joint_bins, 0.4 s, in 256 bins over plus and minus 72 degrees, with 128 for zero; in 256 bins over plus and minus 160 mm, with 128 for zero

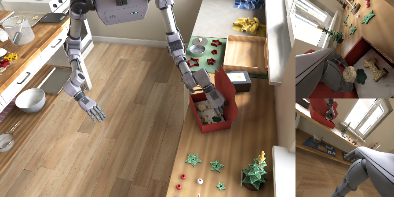R joints -21 23 111 57 -48 -48, 373 -262 44, 19 18 -97, 72 64 26, 96, tips 15 -12 123, 26 105 124, 5 106 125, -16 106 122, -40 102 103. L joints 11 8 81 -17 -53 5, 547 411 76, 1 37 -93, -99 -9 -5, 32, tips 15 -13 125, 23 -75 126, 5 -44 72, -11 -40 64, -27 -38 58. Torso joints 520. Base. Camera 1420 -11 1138, -71 4 -70, 16 98 -10

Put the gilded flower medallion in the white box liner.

128 128 128 128 128 128 255 128 128 128 128 128 128 128 128 128 128 128 128 128 128 128 128 128 126 127 130 129 72 128 127 128 128 129 128 128 128 128 128 128 128 128 128 128 128 128 128 128
